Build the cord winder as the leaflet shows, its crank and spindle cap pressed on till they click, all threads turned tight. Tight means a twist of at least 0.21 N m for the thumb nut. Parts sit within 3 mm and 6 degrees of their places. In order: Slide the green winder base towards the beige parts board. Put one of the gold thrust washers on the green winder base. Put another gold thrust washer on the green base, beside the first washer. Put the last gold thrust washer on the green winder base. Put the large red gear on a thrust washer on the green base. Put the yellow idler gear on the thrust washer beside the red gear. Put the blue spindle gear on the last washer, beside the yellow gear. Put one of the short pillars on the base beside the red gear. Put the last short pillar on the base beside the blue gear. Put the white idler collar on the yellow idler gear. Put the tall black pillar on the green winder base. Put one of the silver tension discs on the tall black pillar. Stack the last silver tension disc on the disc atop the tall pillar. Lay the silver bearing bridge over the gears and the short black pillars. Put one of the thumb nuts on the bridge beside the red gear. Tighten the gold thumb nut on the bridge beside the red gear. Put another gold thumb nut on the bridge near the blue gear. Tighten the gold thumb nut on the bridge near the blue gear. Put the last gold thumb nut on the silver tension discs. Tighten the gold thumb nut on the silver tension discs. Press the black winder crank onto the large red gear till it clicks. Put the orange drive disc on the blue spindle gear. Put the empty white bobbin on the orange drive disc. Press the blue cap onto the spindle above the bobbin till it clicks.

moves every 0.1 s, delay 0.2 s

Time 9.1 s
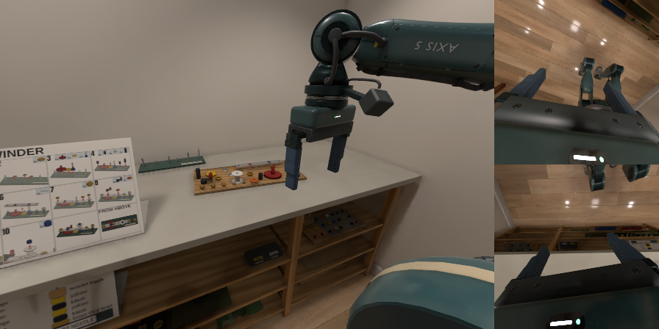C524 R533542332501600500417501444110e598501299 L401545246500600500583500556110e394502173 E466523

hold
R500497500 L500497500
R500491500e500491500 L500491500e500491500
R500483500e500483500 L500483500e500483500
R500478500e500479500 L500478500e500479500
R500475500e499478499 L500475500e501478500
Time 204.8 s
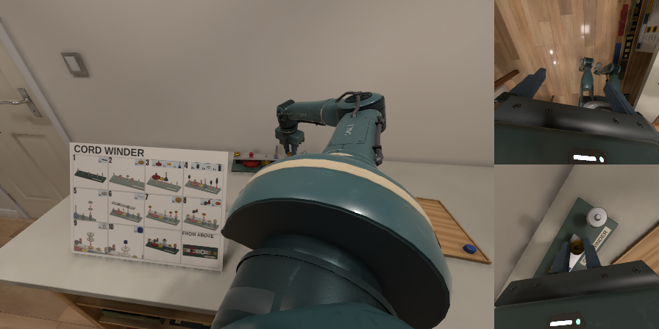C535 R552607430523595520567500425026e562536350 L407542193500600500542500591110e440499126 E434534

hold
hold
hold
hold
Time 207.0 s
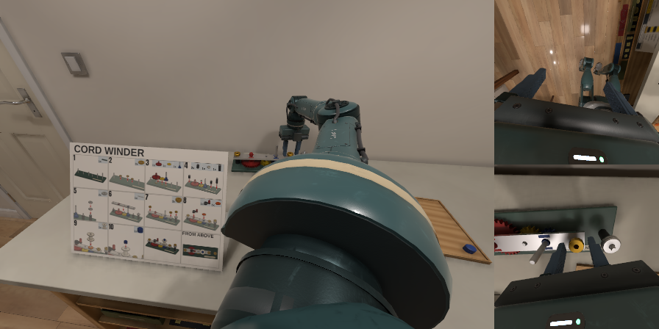C535 R552607429500600500599500512042e553542355 L407542193500600500542500591110e440499126 E434534

R500500500501448500500
R501499500501447500500
R500500500500447501500
R500500500500447501500
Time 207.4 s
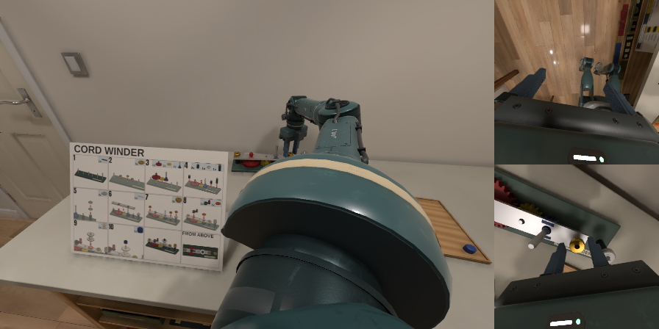C535 R551607429500600500573500569042e554541355 L407542193500600500542500591110e440499126 E434534

R500500500501447500500
R500500500501448500500
R500500500501448501500
R500500501500447501500e501504501
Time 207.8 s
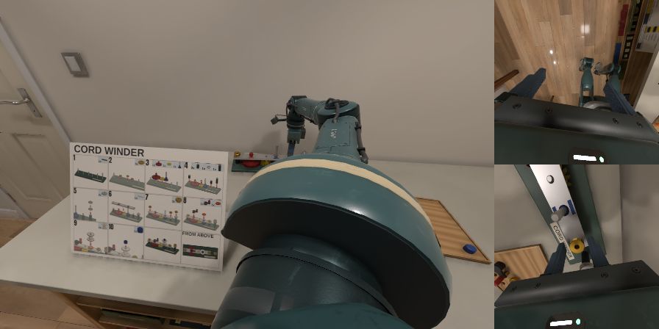C534 R551607429500600500490500599042e553541355 L407542193500600500542500591110e440498126 E434534

R501500500500447500500
R499500500501447500500
R500500500501448500500
R500500500500451500474
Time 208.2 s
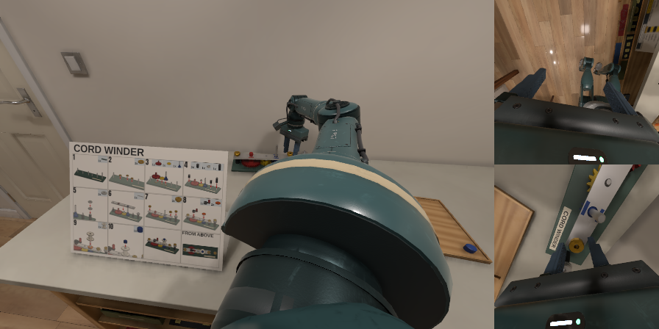C535 R551607429500600500421500561042e554542355 L407542193500600500542500591110e440498126 E434534

R500500500500469500500
R500500500500492500500
R500500500500520500500
R500500500500542500500
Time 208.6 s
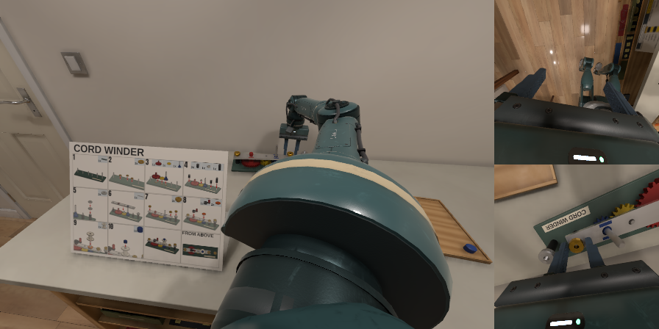C535 R552607429500600500402500519026e553542355 L407542193500600500542500591110e440498126 E434534

R500500500499552500500
R500500500499554500500
R500500500499553499500
R500500500499553499500
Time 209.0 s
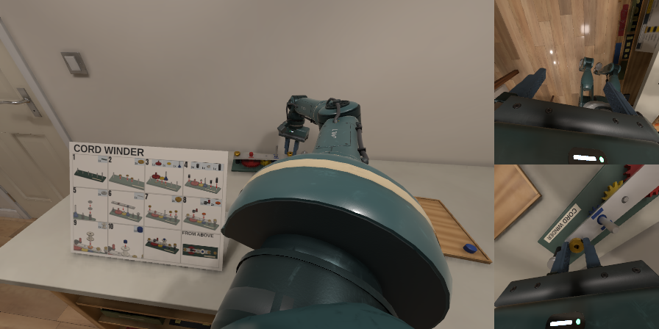C535 R552607429500600500439500580026e553541355 L407542193500600500542500591110e440498126 E434534

R500500500499553499500
R500500500499554500500
R500500500499553500500
R500500500499553499500
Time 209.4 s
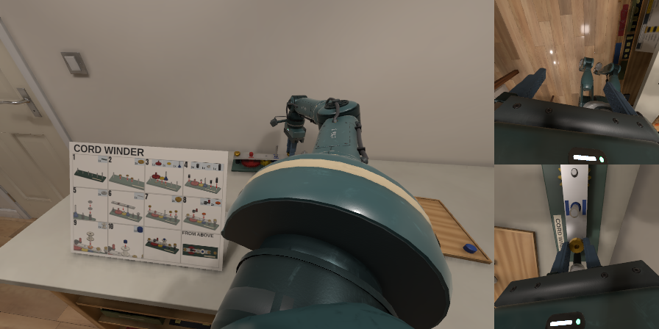C534 R552607429500600500516500599026e553541355 L407542193500600500542500591110e440498126 E434534

R500500500499553499500
R500500500499553500500
R500500500499554500500e501503500
R500500500499554500500
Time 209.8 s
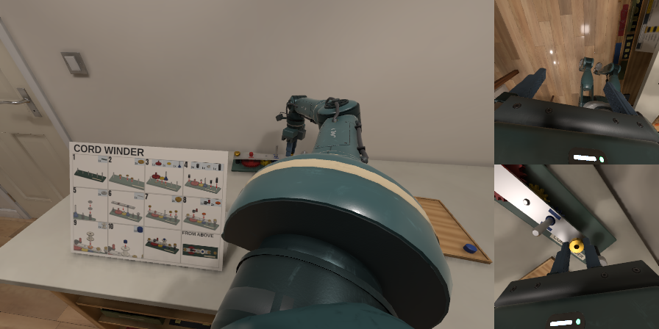C535 R551607429500600501577499564026e553541355 L407542193500600500542500591110e440498126 E434534

R500500500499553500500
R500500500499553500500
R500500500499554500500
R500500500499553500500
